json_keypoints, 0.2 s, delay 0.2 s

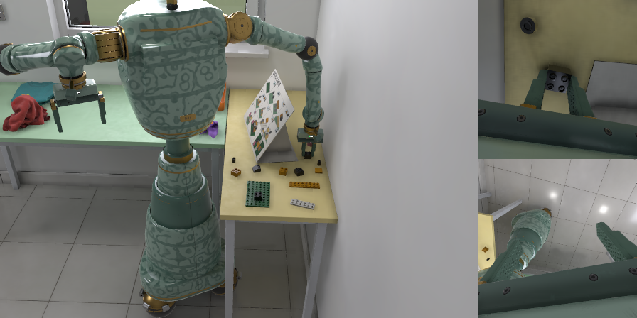R 361 -391 527, 1 0 -100, 0 -100 0, 110. L 118 574 21, -1 0 -100, -43 -90 0, 30. Base. Camera 1621 -495 1233, -74 36 -57, 42 91 2
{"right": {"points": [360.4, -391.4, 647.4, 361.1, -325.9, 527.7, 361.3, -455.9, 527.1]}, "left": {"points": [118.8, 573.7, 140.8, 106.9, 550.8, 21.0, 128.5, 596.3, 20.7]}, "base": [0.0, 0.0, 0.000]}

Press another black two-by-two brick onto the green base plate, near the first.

{"right": {"points": [360.4, -391.4, 647.4, 361.1, -325.8, 527.8, 361.3, -455.8, 527.1]}, "left": {"points": [138.3, 564.4, 165.9, 133.0, 555.2, 46.0, 141.6, 573.3, 45.9]}, "base": [0.2, 0.2, 0.000]}
